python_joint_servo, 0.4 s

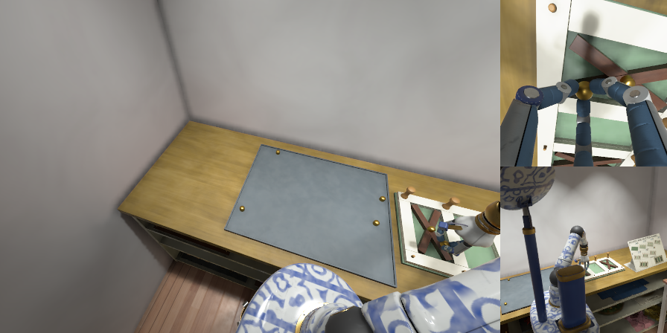R joints 54 47 16 88 -15 48 -14, 448 -355 82, 0 1 -100, 95 -30 0, 16, tips 0 -15 146, 14 8 146, -14 8 146. Torso joints 577. Base. Camera 12 176 776, 60 21 -78, 33 -94 0
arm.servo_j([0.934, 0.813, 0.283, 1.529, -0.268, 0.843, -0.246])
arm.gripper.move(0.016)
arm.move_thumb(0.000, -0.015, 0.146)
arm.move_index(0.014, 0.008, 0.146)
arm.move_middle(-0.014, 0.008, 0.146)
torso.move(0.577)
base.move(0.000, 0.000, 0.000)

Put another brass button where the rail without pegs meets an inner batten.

arm.servo_j([1.088, 0.867, 0.301, 1.461, -0.305, 0.864, -0.418])
arm.gripper.move(0.001)
arm.move_thumb(0.000, -0.007, 0.142)
arm.move_index(0.004, 0.002, 0.141)
arm.move_middle(-0.004, 0.002, 0.141)
